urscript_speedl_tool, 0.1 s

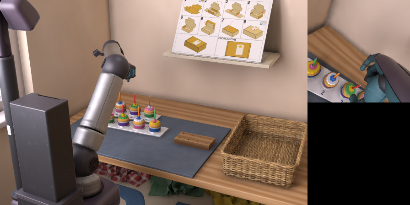R -153 651 1902, 1 100 4, 43 -4 90, 40, tips 14 9 115, 15 84 116, 6 43 74, -10 40 66, -21 39 59. Camera 830, -1 37 93, 100 2 0

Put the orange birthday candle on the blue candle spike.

speedl(in_tool([-0.164, -0.104, -0.055, 0.05, -0.02, 0.00]), a=5)
rq_move(150)
set_thumb([0.011, 0.002, -0.001])
set_index([0.000, 0.000, 0.000])
set_middle([0.000, -0.003, 0.013])
set_ring([0.000, 0.000, 0.000])
set_little([0.000, 0.000, 0.000])
